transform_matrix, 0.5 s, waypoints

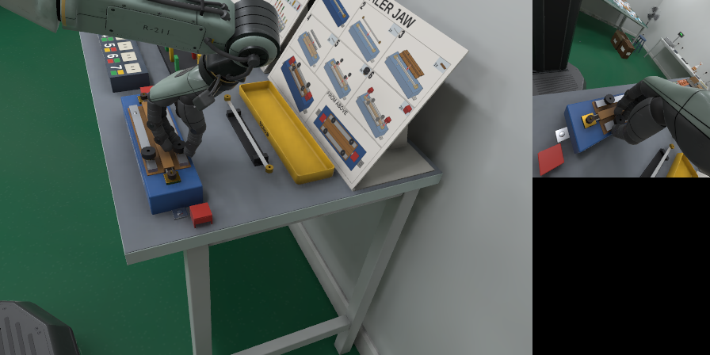R 583 -115 876, 0 0 -100, -49 87 0, 20, tips 19 38 149, 31 76 150, 8 77 150, -13 52 67. Base. Camera 375 -690 1361, 42 61 -68, 86 -51 7
matrix: -0.874 -0.486 0.002 0.583 -0.486 0.874 0.003 -0.115 -0.003 0.002 -1.000 0.876; gripper: 0.020; thumb: 0.019 0.038 0.149; index: 0.031 0.076 0.150; middle: 0.008 0.077 0.150; ring: -0.013 0.052 0.067
base: 0.000 0.000 0.000

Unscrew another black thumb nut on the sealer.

matrix: -0.961 -0.277 0.002 0.582 -0.277 0.961 0.002 -0.115 -0.003 0.001 -1.000 0.876; gripper: 0.025; thumb: 0.019 0.035 0.149; index: 0.031 0.080 0.150; middle: 0.008 0.079 0.150; ring: -0.013 0.050 0.073
